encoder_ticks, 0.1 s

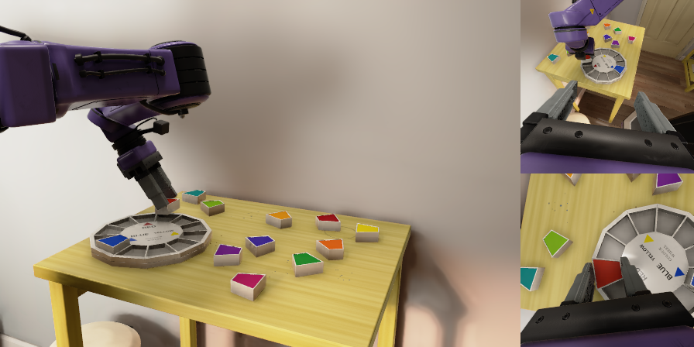R joints 91 32 73 83 31 120 99, 562 -249 66, 3 -51 -86, -100 -6 0, 44. L joints 111 58 71 119 127 45 -68, 448 36 250, 4 -83 -56, -100 1 -10, 94. Torso joints 707. Camera -326 -632 382, 95 19 -27, 20 -98 0
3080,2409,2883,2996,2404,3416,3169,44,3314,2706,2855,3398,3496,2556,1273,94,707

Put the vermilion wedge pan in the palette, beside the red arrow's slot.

3069,2404,2882,2989,2401,3409,3175,39,3314,2706,2855,3398,3496,2556,1273,94,707
